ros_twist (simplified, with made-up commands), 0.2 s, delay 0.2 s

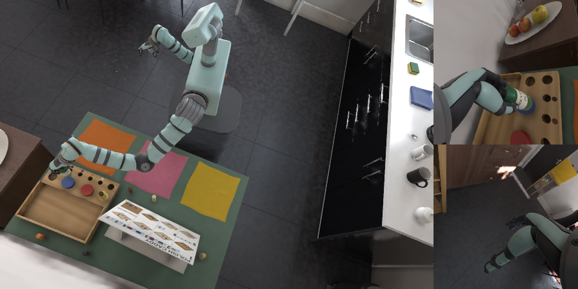R 379 -252 921, -16 0 -99, 99 0 -16, 81, tips 13 -10 103, 18 89 104, 3 90 105. L 538 545 969, -2 0 -100, -80 -60 2, 30, tips 12 -16 104, 17 -60 105, 3 -59 105. Base. Camera 4 854 2214, -9 -44 -89, -97 -17 19

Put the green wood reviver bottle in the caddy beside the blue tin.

right_twist: {linear: {x: 0.000, y: 0.000, z: 0.000}, angular: {x: 0.00, y: 0.00, z: 0.00}}
right_gripper: {position: 0.081}
right_thumb: {thumb_x: 0.000, thumb_y: 0.000, thumb_z: 0.000}
right_index: {index_x: 0.000, index_y: 0.000, index_z: 0.000}
right_middle: {middle_x: 0.000, middle_y: 0.000, middle_z: 0.000}
left_twist: {linear: {x: 0.139, y: 0.024, z: -0.099}, angular: {x: -0.03, y: 0.04, z: -0.08}}
left_gripper: {position: 0.016}
left_thumb: {thumb_x: 0.000, thumb_y: 0.000, thumb_z: 0.000}
left_index: {index_x: 0.000, index_y: 0.000, index_z: 0.000}
left_middle: {middle_x: 0.000, middle_y: 0.000, middle_z: 0.000}
cmd_vel: {linear: {x: 0.000, y: 0.000}, angular: {z: 0.00}}
